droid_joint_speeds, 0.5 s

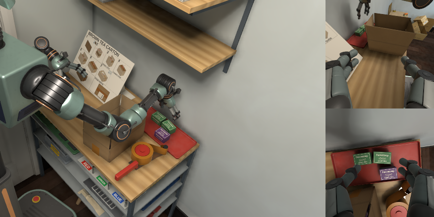R joints 33 23 76 18 -91 100, 633 -424 146, 31 -8 -95, -29 -96 -1, 87, tips 0 -53 146, 12 52 147, -12 51 147. L joints 6 -2 114 59 -101 28, 444 25 223, 8 -86 -50, -100 -9 0, 99, tips 0 59 146, 12 -58 147, -12 -58 147. Torso joints 832. Base. Camera -431 -835 1178, 69 29 -67, 51 -84 16

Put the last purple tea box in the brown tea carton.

[0.21, -0.05, -0.59, -0.09, 0.22, 0.00, 0.31, 0.000, 0.000, 0.000, 0.000, 0.000, 0.000, 0.000, 0.000, 0.000, 0.00, 0.00, 0.01, 0.00, 0.00, 0.00, 0.21, 0.000, 0.000, 0.000, 0.000, 0.000, 0.000, 0.000, 0.000, 0.000, 0.000, 0.000, 0.000, 0.000]
